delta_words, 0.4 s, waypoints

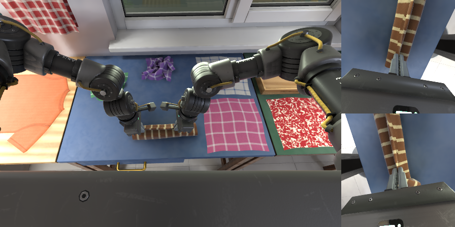R 26 649 281, -25 97 -1, -8 -1 100, 4. L -121 649 272, 18 98 1, 8 0 -100, 2. Base. Head 0 62. Camera 1474, 0 88 47, 100 0 0

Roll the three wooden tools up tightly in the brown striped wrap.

R right 14 tipaway 0 open 2 L left 1 tipaway 0 open 2 E499500
